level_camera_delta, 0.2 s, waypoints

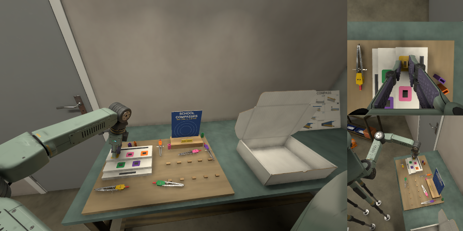R -301 469 417, -31 95 -4, -12 1 99, 17. Base. Camera 563, 0 51 86, 100 0 0

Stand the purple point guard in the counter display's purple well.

R500492500500499499509 B500500500
